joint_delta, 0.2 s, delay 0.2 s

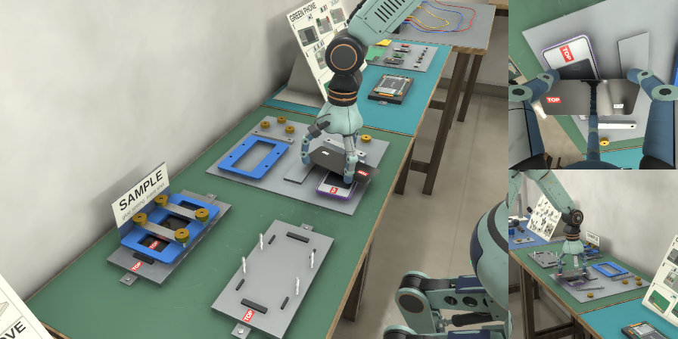R joints -6 7 125 -2 36 53, 355 39 48, 1 0 -100, 70 -72 0, 104, tips 0 -63 147, 55 31 147, -46 27 147. Torso joints 146. Base. Camera 137 805 554, 40 -73 -56, -88 -47 -2

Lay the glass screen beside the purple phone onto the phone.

R503475536502493853497t500500500i499500500m504498500 B500500500
